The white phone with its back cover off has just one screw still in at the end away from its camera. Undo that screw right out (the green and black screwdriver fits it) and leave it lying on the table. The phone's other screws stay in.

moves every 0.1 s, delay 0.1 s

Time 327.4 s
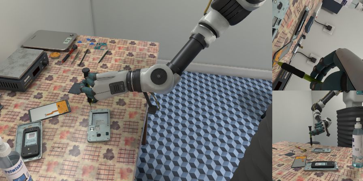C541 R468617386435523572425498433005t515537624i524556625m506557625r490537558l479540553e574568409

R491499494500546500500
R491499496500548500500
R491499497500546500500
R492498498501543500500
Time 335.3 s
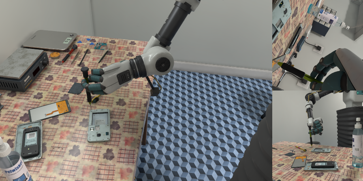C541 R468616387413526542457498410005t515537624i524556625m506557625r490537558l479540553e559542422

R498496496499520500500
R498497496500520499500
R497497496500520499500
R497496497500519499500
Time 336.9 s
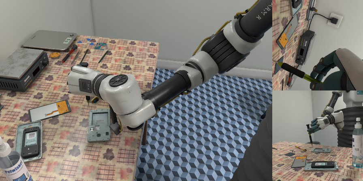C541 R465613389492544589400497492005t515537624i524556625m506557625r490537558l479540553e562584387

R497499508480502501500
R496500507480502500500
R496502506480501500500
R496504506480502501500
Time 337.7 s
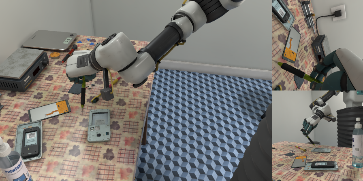C541 R463618393494583555400493500005t515537624i524556625m506557625r490537558l479540553e555559411

R496514500480502501500
R496515499480502501500
R497517498480502500500
R497519498480502500500
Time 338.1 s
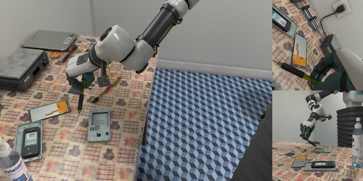C541 R461625393494595529400493505005t515537624i524556625m506557625r490537558l479540553e550545417

R496520496480502501500
R496520495480502501500
R497522494480502501500
R498523494481502501500
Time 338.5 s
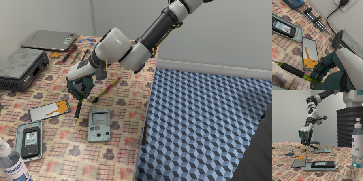C541 R459634391494600502401494509005t515537624i524556625m506557625r490537558l479540553e553550416

R499522495486501501500
R500518497492501500500
R501512499497500500500
R501505499499500500500
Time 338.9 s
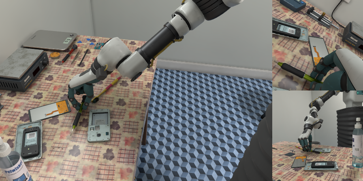C541 R458643388493598481401496513005t515537624i524556625m506557625r490537558l479540553e557561411

hold
R501499499
hold
hold
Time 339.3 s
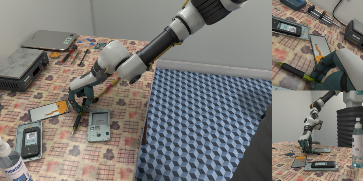C541 R459645388493598480401496512005t515537624i524556625m506557625r490537558l479540553e557563410

Rt501520490
Rt502520491
hold
R502504501
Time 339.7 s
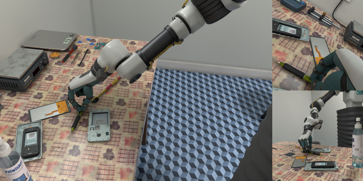C541 R458644388493598480401495512000t516543622i523552623m506555624r490537558l479540553e557562410

Rt502519491
hold
hold
Rt501512495i499495498m499492496
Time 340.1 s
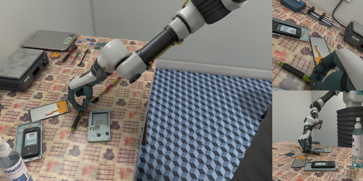C541 R458644388493598480401495512000t516543622i523552623m506555624r490537558l479540553e557562410

R502502500t500502499i500499499m500499499
R502501501t500498500i500502500m500502500
R502500501t500495500i500505500m500504500
R502499500t499491501i500508501m500508501r500500501l500500501
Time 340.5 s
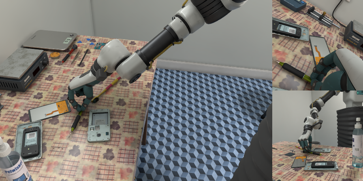C541 R458644388493598480401496512000t517542622i523553623m506556624r490537558l479540553e557562410

R502497499t498487502i501508502m500509501r500500502l500500503
R501494499t498488502i501507502m500506501r500501505l500499503
R501491499t499494501r500501504l500500503
R501488499i500503501l500500503
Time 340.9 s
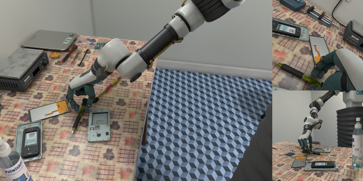C541 R458643389493598480401496513020t515529624i524562625m506565625r490538562l478540555e557561411

R501485499r500502503l500500502
R500483499l500500502
R501486499
R501491499r500501501
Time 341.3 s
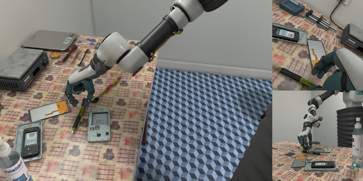C541 R458638389493598480401496513021t515529624i524564625m506565625r490540565l478540558e555555414

Rl501499501
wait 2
R501498499t500499501i500503501m500499500
Rt500491502i499513502m499491494
Rt500476502i497527502m499479476
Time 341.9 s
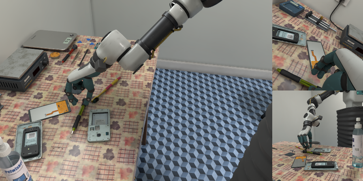C541 R458637389493598480401496513023t515528625i524566626m506565625r490540566l479539559e554552416

Rt500466499i494534498m500479459
Rt500468497i495529496m501488461
Ri494516496m501499474
Rm500501488
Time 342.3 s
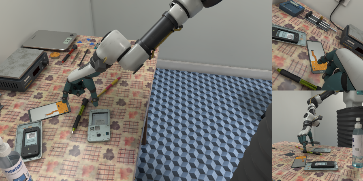C541 R458637389493598480401496513065t515493624i518603625m506543582r490540566l479539559e554552416

hold
hold
R501499497501500500500t501511501i500489501
R500499495t500511501
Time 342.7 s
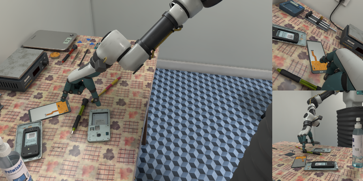C541 R458637389493598480401496513071t515488623i515605624m506543575r490540566l479539559e554552416

R500500493502500499500t500513501i500487501
R500501492503500499500t500510496i500487490
R499500490503500499500t500512489i500486485
R499500490503500499500t501513483i501488483
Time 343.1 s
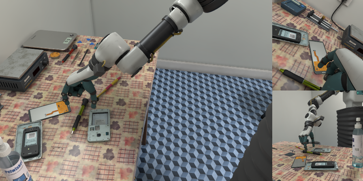C541 R458638386494598483401496512045t515505623i515585621m506543575r490540566l479539559e555555414

R499501491i501491491
R500501491503500499500t501511491i502490496
R500501491t501511497i502489500
R499500490503500499500t501510499i502488500
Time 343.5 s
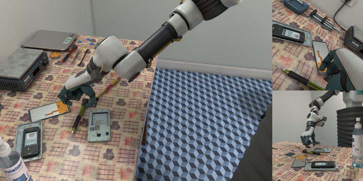C541 R458639383496599487401498512024t516518607i517572608m506543575r490540566l479539559e555560411

R499501491503500499500t501509500i500495500
R499501491503500500500i500495500
R499501491503501500500t500504500
R499501491503501499500t499498499i500497499m500500499
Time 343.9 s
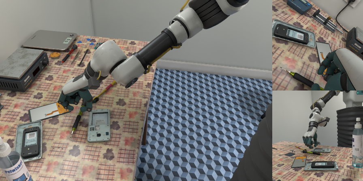C541 R457640379497599490401498512010t518529607i518564608m506543575r490540566l479539559e555565407

R499501491502500499500t500501498i501492497m500500498r500500498l500500499
R499501492502500499500t500502500i500499500m500501500r499500500l500500501
R499501491503500499500
R499501491503500499500t500502500i500500499r500500501l500500501
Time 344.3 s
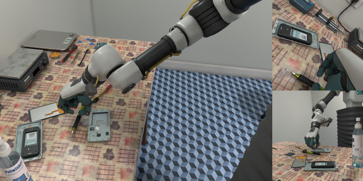C541 R456641376498600494401499513006t517530606i518559607m506543573r490540565l479539559e555569403

R499501490503500499500t500502500i500501500
R499501491
R499501491502500499500
R499501492503500499500
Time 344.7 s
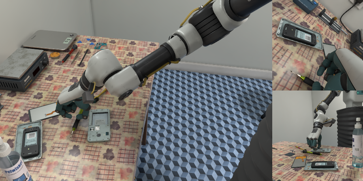C541 R456642373499600497401500513005t517532606i518561608m506544574r490540566l479539560e555573398

R499500493
R500500495
R500499497501500500500
R501499499
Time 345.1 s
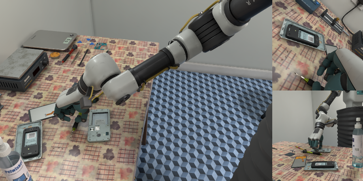C541 R455642371500600499401500513005t517533606i518561608m506544574r490540566l479539560e555576395

hold
hold
hold
R500500494
R499502489
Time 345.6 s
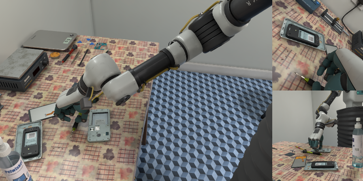C541 R455642371500600500401500513005t517533606i518561608m506544574r490540566l479539560e555577394

R498504484
R498504482
R498507482
R499509484
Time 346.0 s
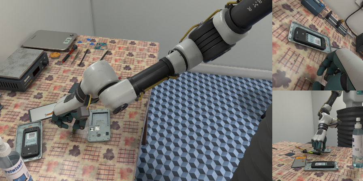C541 R455645365500600500401500513005t517533606i518561608m506544574r490540566l479539560e554580388

R499509489
R500507494
R500505498
R501503499
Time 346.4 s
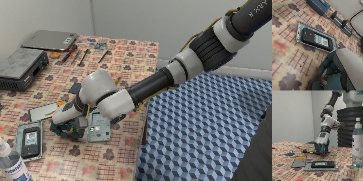C541 R454649361501600500401501513005t517533606i518561608m506544574r490540566l479539560e554584382

R500501500
R501501500
hold
hold
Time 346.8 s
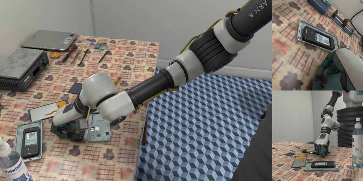C541 R454650361500600500401500513005t517533606i518561608m506544574r490540566l479539560e554584381

R500498499
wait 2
Rt500504500i500495500
hold
Rt500504500
Ri500495500
Ri500495500
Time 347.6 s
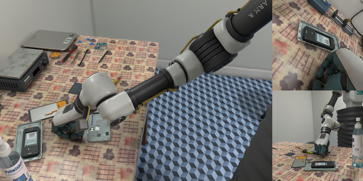C541 R454650361500600500401500513000t517536607i518557608m506544574r490540566l479539560e554584381

Rt500497500
Rt500499499i500498499
Rt501503498i501497498m500500498r500500498l500500498
Rt500504500i500498500m500499500r499500500l501500500
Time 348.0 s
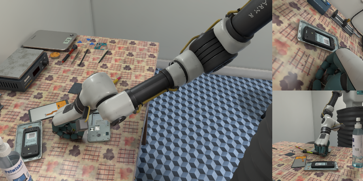C541 R454650361500600500401500513000t517535606i519553608m506544574r490540566l479539560e554584381

Rt500504500i500498500m500500501r500500501
Rt500503501r500500501l500500501
Rt500504501
Rt500500499i500498499
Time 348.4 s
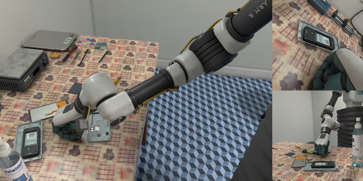C541 R454650361500600500401500513000t517539606i519552608m506543574r490540566l479539560e554584381

Rt501502498i501495497m500500497r500500497l500500498
Rl501500497
Rt501503498m500500497r500500497
Rt500504498m500500497r500500497l501501497
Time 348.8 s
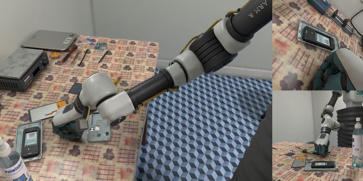C541 R454650361500600500401500513000t518539606i519551608m506544572r490540564l479539558e554584381

Rm500500497r500500497
R501498498m500500497r500500497l500500498
R501498497m500500497r500500497l500500498
R500498495
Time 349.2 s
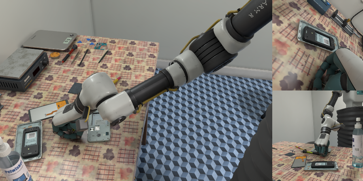C541 R454650361500600500401500513000t517539606i519551608m506544568r490540560l479540555e554585380

R500498494m500500497r500501498l500501498
R500499493
R500500493
R500500494m500501499r500501499l500501499
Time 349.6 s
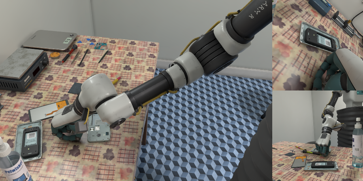C541 R454650359500600500401500513000t517539606i519551608m506544566r490541558l478541553e554585379

R500499495
hold
hold
hold
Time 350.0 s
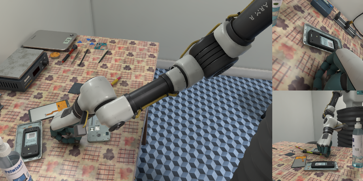C541 R453650357500600500401500513000t517539606i519551608m506545564r490542557l478541552e554586377

hold
Rt500503499i500497498
Rt500501500i500499500
Rt500499500i500501500
Rt500496500i500503500
Rt500494500i499506500
Rt499484500i498518500m500500502r500500503l500499502
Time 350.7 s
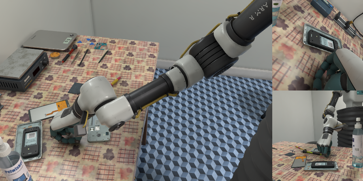C541 R453650357500600500401500513000t517537606i519553608m506545564r490542557l478541552e554586377

Rt498480502i497522500m500497505r500499504l501497503
Rt499484501i498519499m500499508l500499503
Rt499491500i499511499m500500507r500498504
Rt499497499l500500502
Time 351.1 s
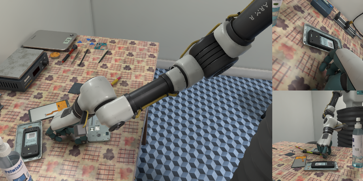C541 R453650357500600500401500513026t516518608i516575608m506543571r490541561l478540555e554586377

Rt500499500m500500502r500499503
Rl500500502
Rm500500501l500500502
Rr500501501
Rr500501502l501499502
hold
R501497499
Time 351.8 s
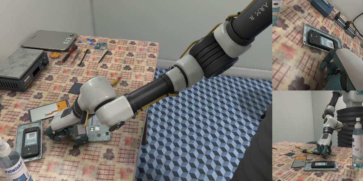C541 R453650357500600500401500513030t516516607i516578607m506544574r491540566l479539559e554586377

R501489500
R501479502
R501469511
R503466519
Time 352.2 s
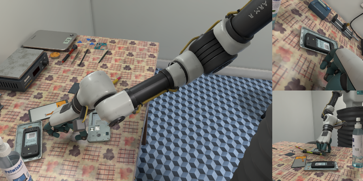C541 R453645358500600500401500513030t516516607i516578607m506544574r491540566l479539559e554585380

R503463524
R504465523
R503472517
R502481510
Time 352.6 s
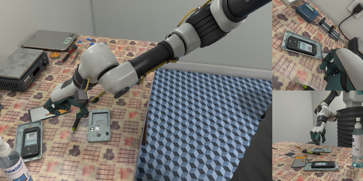C541 R455631367500600500401500513030t516516607i516578607m506544574r491540566l479539559e553574397

R501490504
R501495501
hold
hold
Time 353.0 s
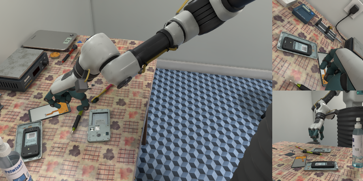C541 R455628369500600500401500513030t516516607i516578607m506544574r491540566l479539559e551567403

hold
hold
R500499499
R500499500
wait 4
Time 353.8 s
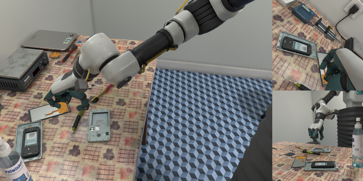C541 R455628370500600500401500513030t516516607i516578607m506544574r491540566l479539559e551567403

hold
hold
hold
hold
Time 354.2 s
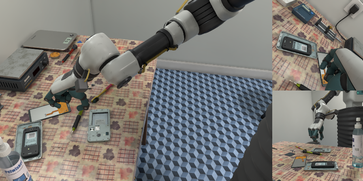C541 R455628370500600500401500513030t516516607i516578607m506544574r491540566l479539559e551567403

hold
hold
hold
hold
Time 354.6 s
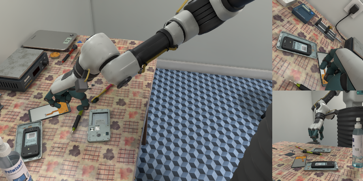C541 R455628370500600500401500513030t516516607i516578607m506544574r491540566l479539559e551567403

done
